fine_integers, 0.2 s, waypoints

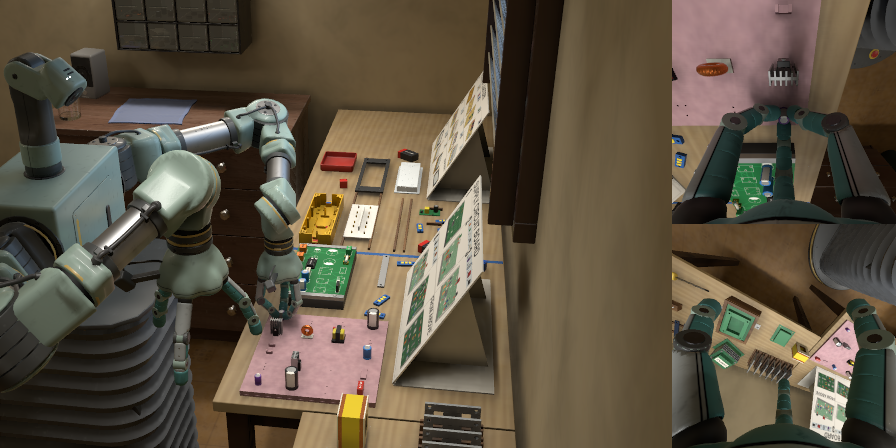R 386 -319 318, 0 0 -100, 0 100 0, 142, tips 0 -82 147, 71 41 147, -71 41 147. L 387 211 21, 0 0 -100, -87 -49 0, 9, tips 0 12 147, 11 -7 146, -10 -6 147. Base. Camera 708 -1236 984, -12 88 -46, 99 14 0
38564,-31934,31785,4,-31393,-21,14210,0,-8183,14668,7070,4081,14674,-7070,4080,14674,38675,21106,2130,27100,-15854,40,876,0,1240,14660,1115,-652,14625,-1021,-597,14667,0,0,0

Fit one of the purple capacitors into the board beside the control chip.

38576,-31944,31780,4,-31385,-6,14210,0,-8180,14669,7067,4080,14675,-7068,4079,14675,38802,21978,4716,27103,-15853,49,0,0,705,14432,460,-283,14262,-304,-141,14269,12,-10,-2
